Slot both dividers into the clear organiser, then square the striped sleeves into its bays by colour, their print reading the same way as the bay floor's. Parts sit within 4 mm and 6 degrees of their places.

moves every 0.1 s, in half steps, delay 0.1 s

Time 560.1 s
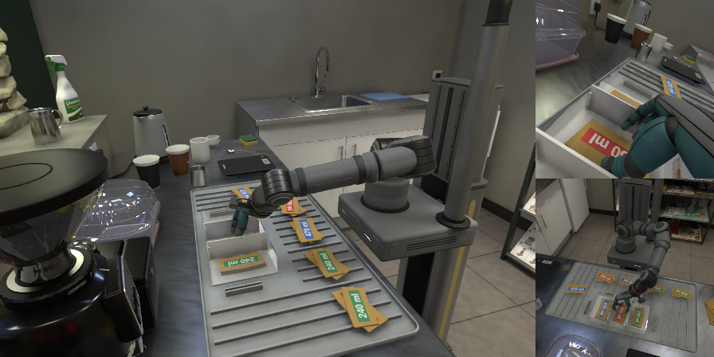C524 R476616432461592490475500597027t513512604i513567605m505537562e580565428

R547442465491466508500
R543462469491472508500e563434531
R526482482e523428541
Re490428547
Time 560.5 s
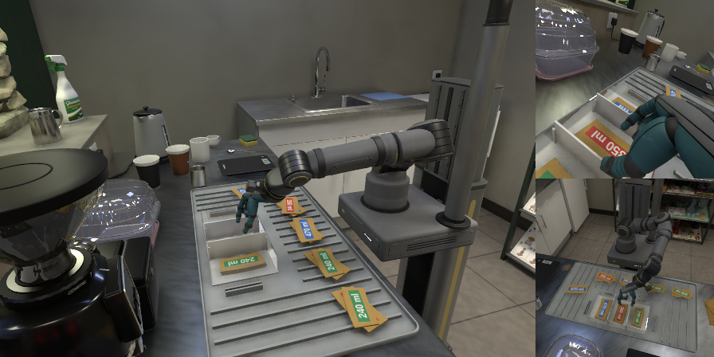C524 R482606426460590480459503591027t513512604i513567605m505537562e590556431

Re475434548
Re468440549
R497498501e464444551
R502496497498496503500t500501500e471450552
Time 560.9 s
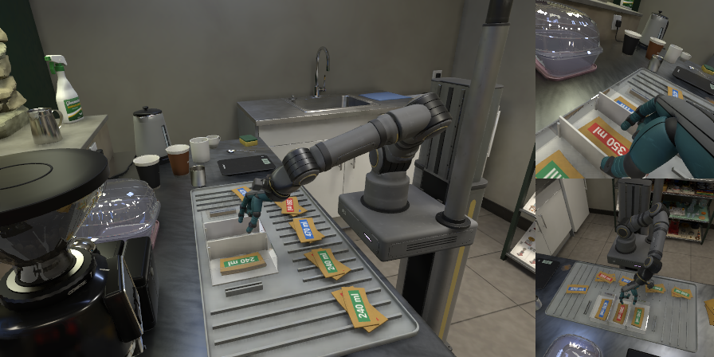C524 R483605426460589478458503590027t513512604i513567605m505537562e587545439

R526490478490482513500t500505500i500495500m500500499e514452552
R557486456484466525500t500501500i500498500m500500501e559456550
R585488435483454527500m500500501
R598494424489448524500
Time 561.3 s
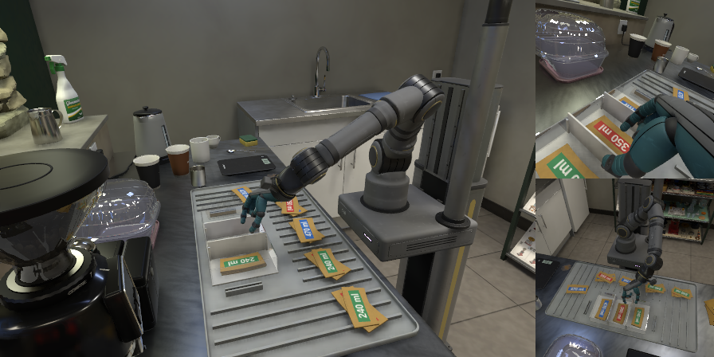C524 R487604422457585471450504586023t513515604i513564606m505537562e588536447

R602500417498444515500
R601506415508442509500
R599512414514442503500m500500499
R597520413519442499500e520490525
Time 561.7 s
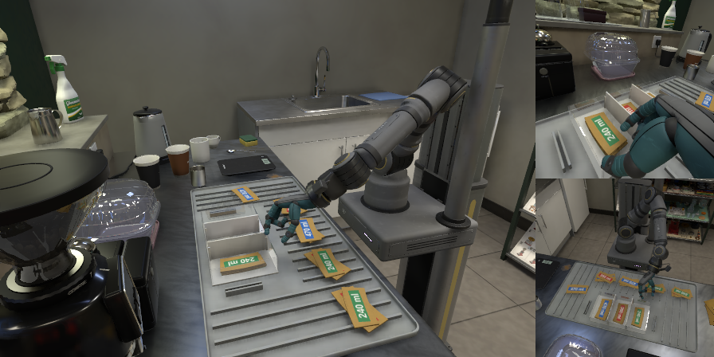C524 R504603407460579455425499566025t512513604i513565606m505537563e602534453

R595528413520442493500e500488521
R594534415522442489500e488488514
R590536418520444488500e481492505
R584536424519448487500
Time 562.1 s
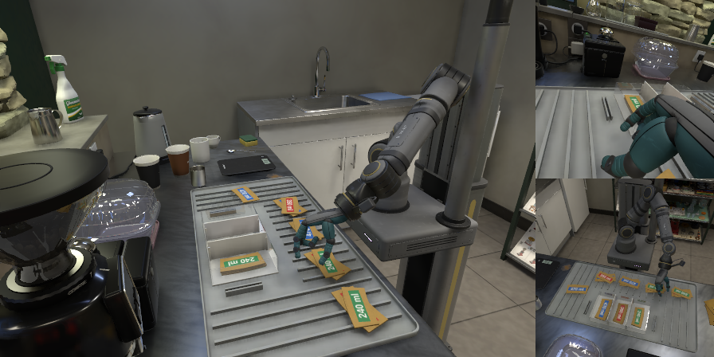C524 R521608392477586454407495536025t512513604i513565605m505537562e605532456

R573534431513452489500
R563530441510458490500
R551524455507468492500
R537516468503476495500
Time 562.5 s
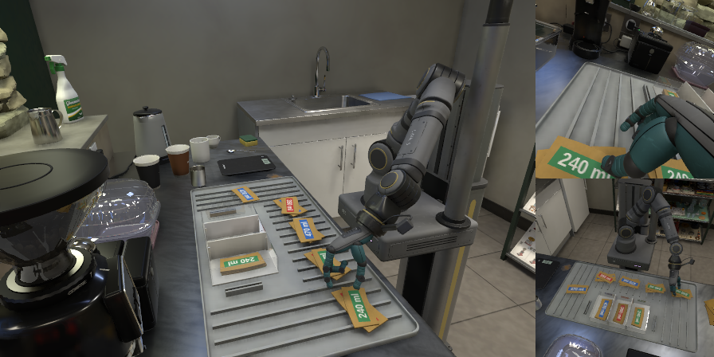C524 R536614380496591459400499507025t512513604i513565606m505537562e601532455

R522510481
R509504492498492499500
hold
hold
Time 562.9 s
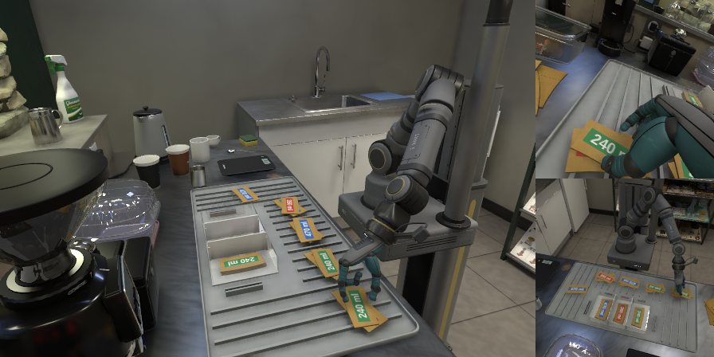C524 R541617375502591460400500497025t512513604i513565605m505537562e601533454

hold
R496508503
R496516503501502498500
R497518501
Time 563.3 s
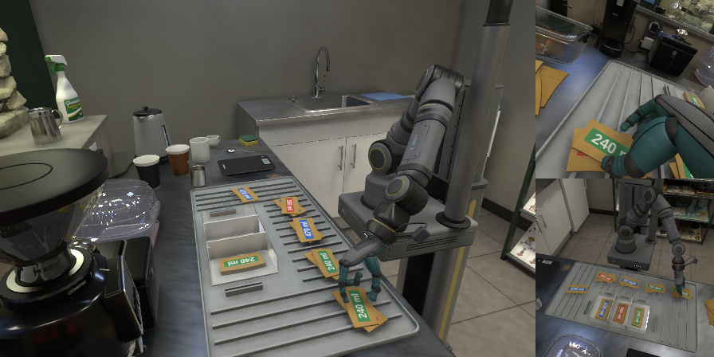C524 R541617375502591459400500496025t512513604i513565605m505537562e601533454

R497516501
hold
Rt500502500i500498500
R499502502497500501500t500504500i500496499
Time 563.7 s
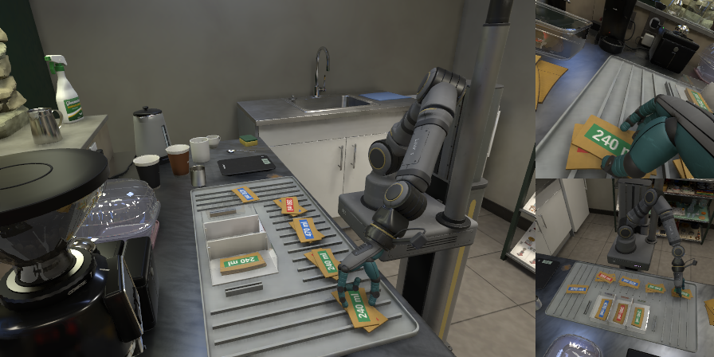C524 R541620375502591460400501497025t513513604i513565605m505537562e601534452

R499502502494500499500t501508500i501492499m500500498
R501502503491500500500t501510499i501490499m500500497
R498502503491500500500i501491499
R499502502491500500500m500500497
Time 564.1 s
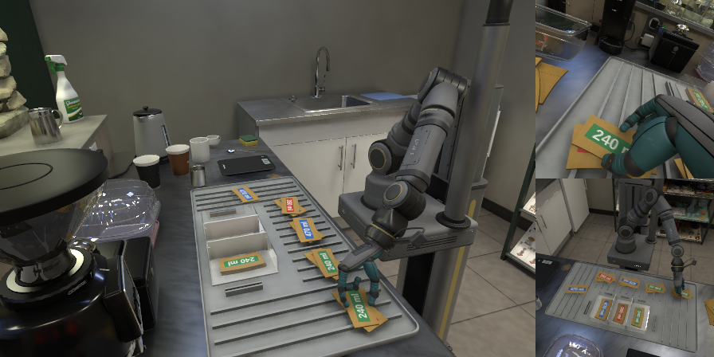C524 R541620375502590457400501497022t513515605i513563605m505537560e602534452

R498502503491500500500
R499502502491500500500m500500497
R499502502491500500500
R499498502
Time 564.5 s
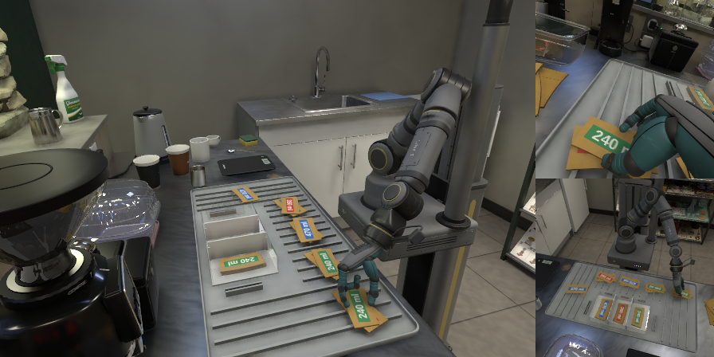C524 R541620375502588452400501497022t513515605i513562605m505537557e604535452

R499492502m500500498
R497482501t500507499i500492499m500500498
R498476503t500504499i500495499
R499478502t500503499i500497499
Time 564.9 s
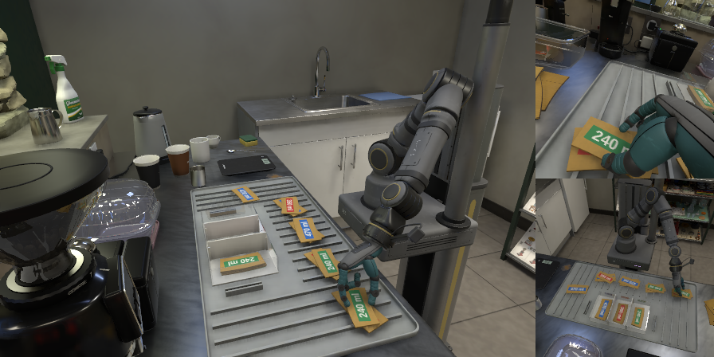C524 R541619375502587450400501497022t513515605i513562605m505537555e605534453

R499488502m500500501
Rm500500502
hold
hold
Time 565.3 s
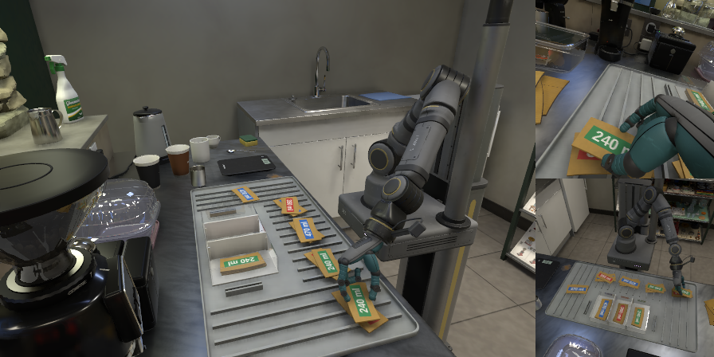C524 R541616375502587450400501497022t513515604i513562605m505537556e604533454

hold
R481486510508484507500
R464472519516468516500
R450460527526456524500
R447456530531452527500
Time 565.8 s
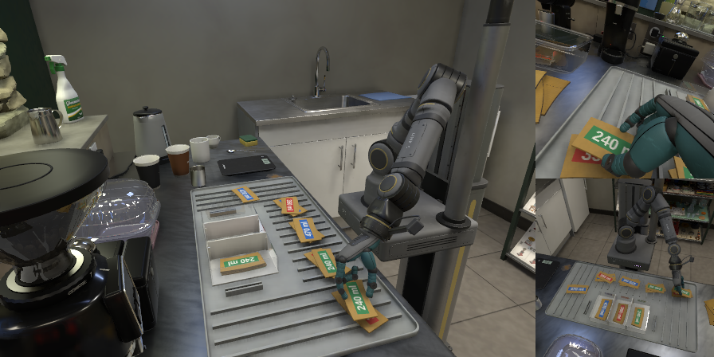C524 R538615376503589454401498489022t513515604i513562605m505537556e601531456

R444452530534450529500m500500501
R441452531535450524500
R444458530527452517500
R449464529520456509500
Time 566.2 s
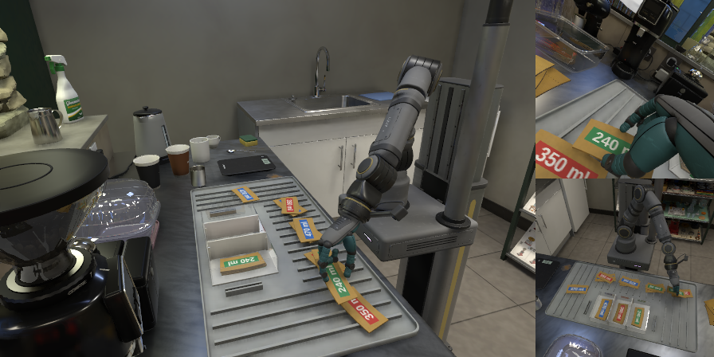C524 R529608382499596472409488460022t513515604i513562605m505537557e590527464

R453470526516458504500
R452476528514458503500
R449478529512456500500
R447480530510454499500
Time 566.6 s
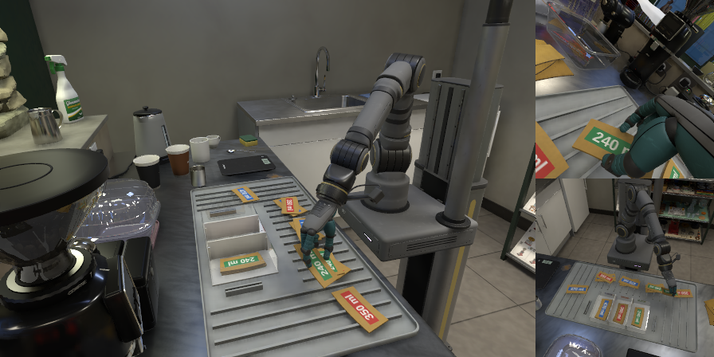C524 R521602387501599484423490437022t513515604i513562605m505537557e584525468

R438482532509448496500
R431486537507442495500
R425492540504436493500e444532452
R421496543501434494500t500505500i500495500e435544445
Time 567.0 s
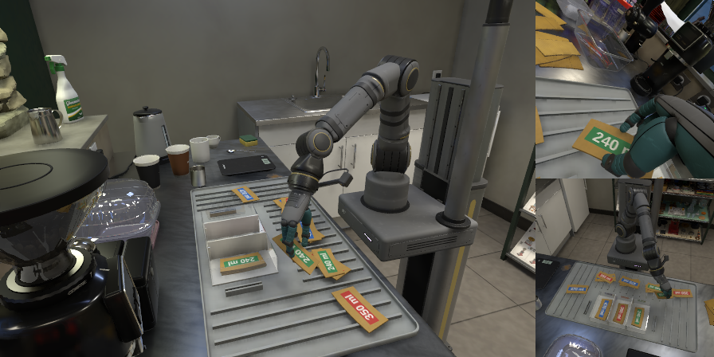C524 R511600393507599491444497417022t513515604i513562605m505537557e578527466

R420500544500434496500t500506500m500500499e423556441
R422504545500436496500t500507499i501493499m500500498e411570445
R423506546499436497500t500507499e404582455
R426508546501438498500t500508498i501491498m500500498e399592468
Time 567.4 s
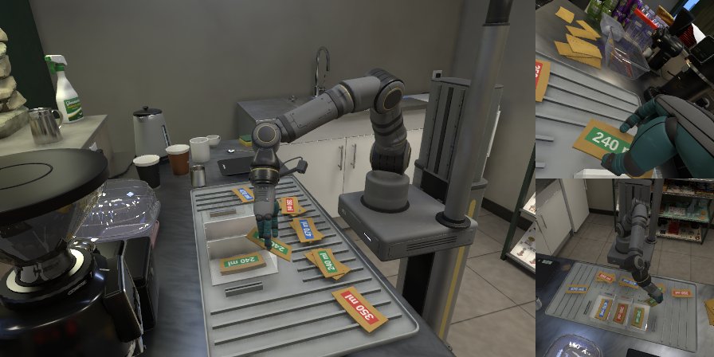C524 R498599400512599496478499402022t513515605i513562605m505537556e565536456

R434506541500442500500t500509498m500501498e401594483
R441506536502450501500e408592501
R454506529502460501500e424580512
R467504523503470502500e442564518
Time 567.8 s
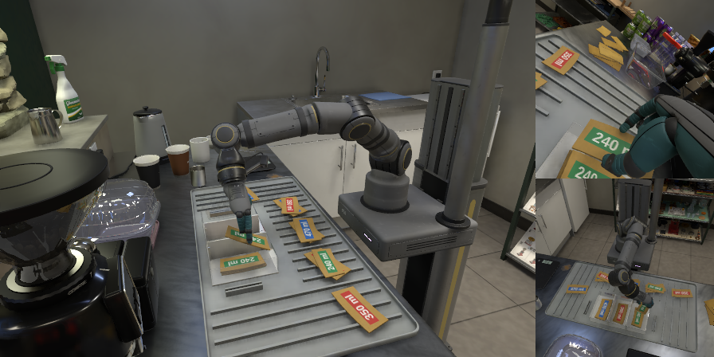C524 R486600407513599501513499401022t513515604i513562605m505538554e549551452

R482502515501482503500t500508499i500493499m500500499e465538510
Rt500505500i500496500e486516504
Rt500504500i500497500m500500501
R499498502500500500500m500499503
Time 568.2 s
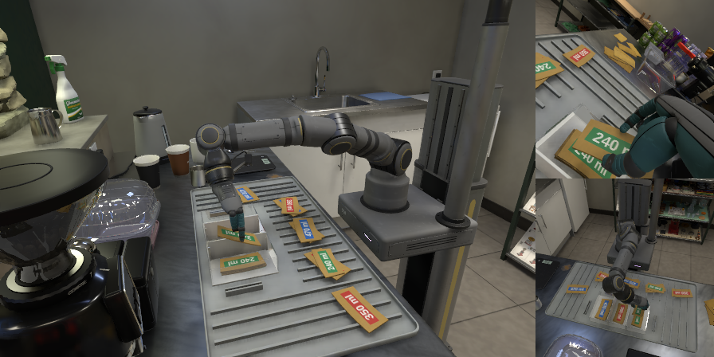C524 R482601410511599504526501404022t513515604i513562605m505538553e541559454

hold
hold
hold
R508522502
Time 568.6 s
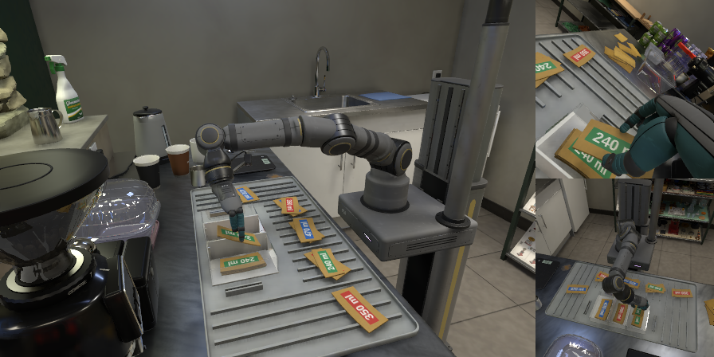C524 R481601410511599504527501404022t513515605i513562606m505537556e541560454

R514544503e522496473
R511564504e520508468
R503568502e510524471
R497562501
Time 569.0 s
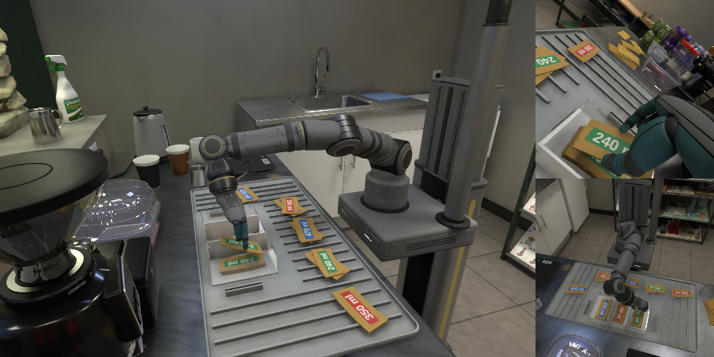C524 R483609410512599504526501404022t513515605i513562606m505537556e544559451

R493550501
R493534501
R495522502
hold
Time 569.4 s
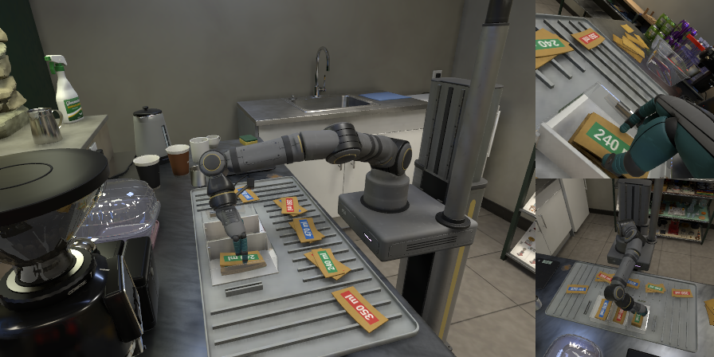C524 R482617410512599504527501404022t513515605i513562606m505537556e543564449

R502504501m500500501
R502500501499500502500t500502499i500498499m500500502
R502498501497500505500t500499500i500501500m500500505
Rt500498500i500503500m500500505
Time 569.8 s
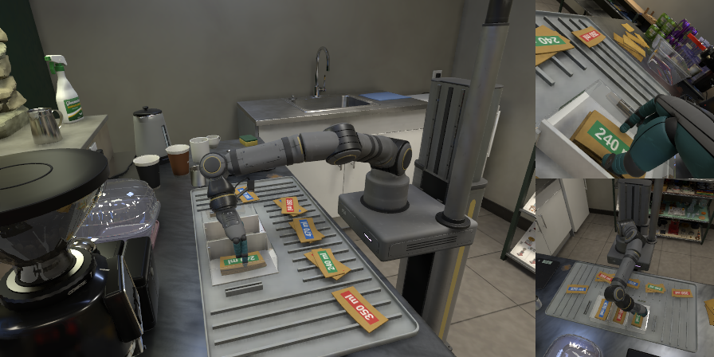C524 R482618410511599504527501404022t513515604i512562605m505537557e543564449

Rm500500504
hold
Rm500500501
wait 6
R500482500
R503462499500502500500
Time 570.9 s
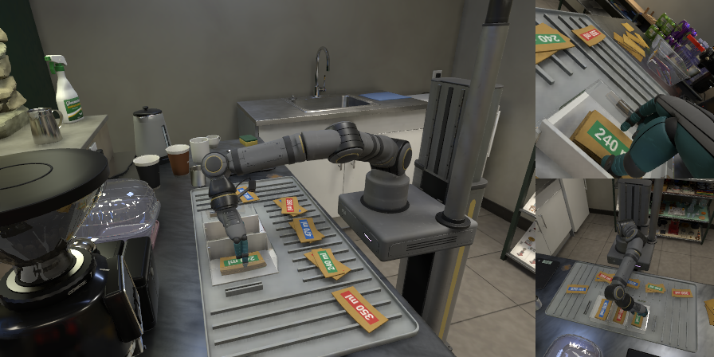C524 R482618410509600503526500404025t513514604i513565605m505536562e544563448

R512442495499514497500
R526434487497530494500
R552442469495546488500
R574458459494554485500
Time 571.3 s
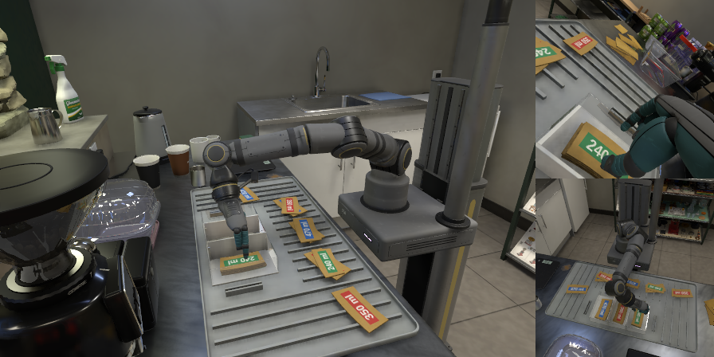C524 R484610409511599502520500402025t513514604i513565605m505536562e547558448

R563476466495542488500
R537490484498524495500e545460502
R517496491499512497500t500498500i500502500e519474511
R538500478498524495500t500497500e545466505
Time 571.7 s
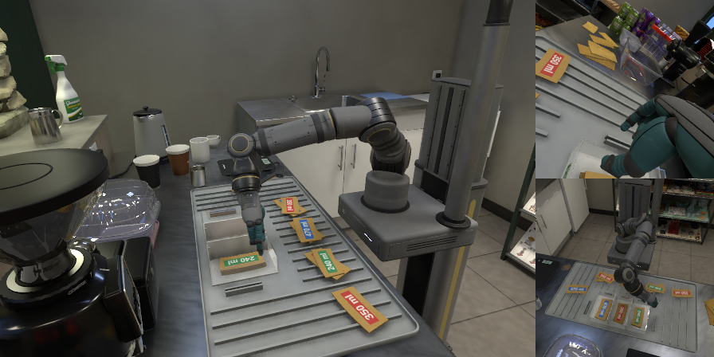C524 R494605403517599495494496400025t513514604i513565605m505536562e561548445

R572502458494544490500i500502500
R598510445494560485500
R607516441493568484500
R608526444494568483500
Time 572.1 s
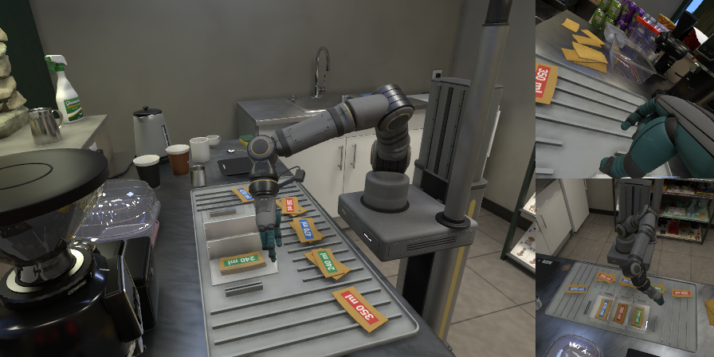C524 R504605396520597489473495404028t513511604i512567605m505536562e572541446

R608532444493568484500
R607536445493568484500
R605538444493568484500
R596536448494562485500
